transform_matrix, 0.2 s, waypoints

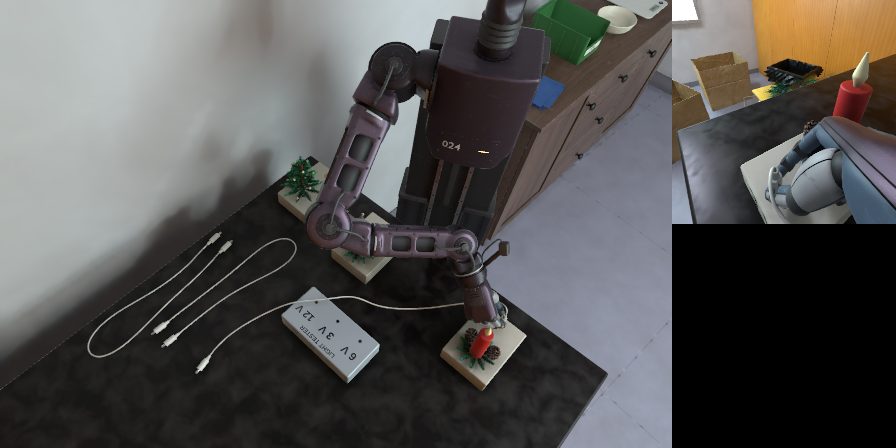R 321 155 1069, -16 60 -79, 99 15 -9, 2, tips 12 29 105, 13 49 106, 6 37 56, -9 35 50, -18 34 46. Base. Camera 856 -52 2071, -55 -16 -82, -28 96 0
matrix: -0.064 0.986 -0.157 0.321 0.787 0.146 0.599 0.155 0.613 -0.085 -0.785 1.069; gripper: 0.002; thumb: 0.012 0.029 0.105; index: 0.013 0.049 0.106; middle: 0.006 0.037 0.056; ring: -0.009 0.035 0.050; little: -0.018 0.034 0.046
base: 0.000 0.000 0.000

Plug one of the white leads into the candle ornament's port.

matrix: -0.063 0.986 -0.156 0.321 0.788 0.145 0.598 0.154 0.612 -0.086 -0.786 1.068; gripper: 0.000; thumb: 0.014 0.044 0.100; index: 0.016 0.034 0.101; middle: 0.006 0.038 0.054; ring: -0.009 0.035 0.049; little: -0.018 0.034 0.045
